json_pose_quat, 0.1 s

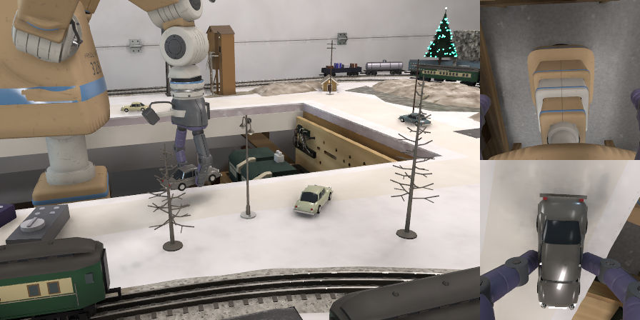R 268 -433 51, 0 0 -100, -31 95 0, 34, tips 0 -26 146, 0 25 146. L 346 -4 269, 0 0 -100, 0 -100 0, 126, tips 0 75 146, 0 -74 147. Camera 150 -1171 315, 26 92 -30, 96 -28 -2
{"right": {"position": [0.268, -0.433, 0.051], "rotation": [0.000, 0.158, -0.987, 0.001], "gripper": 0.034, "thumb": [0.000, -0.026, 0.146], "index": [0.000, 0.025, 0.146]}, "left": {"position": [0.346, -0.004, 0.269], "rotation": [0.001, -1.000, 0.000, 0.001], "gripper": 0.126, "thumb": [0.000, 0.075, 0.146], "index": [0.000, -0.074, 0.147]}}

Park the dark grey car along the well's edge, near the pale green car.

{"right": {"position": [0.274, -0.432, 0.050], "rotation": [0.001, 0.154, -0.988, 0.001], "gripper": 0.020, "thumb": [0.000, -0.014, 0.143], "index": [0.000, 0.009, 0.141]}}
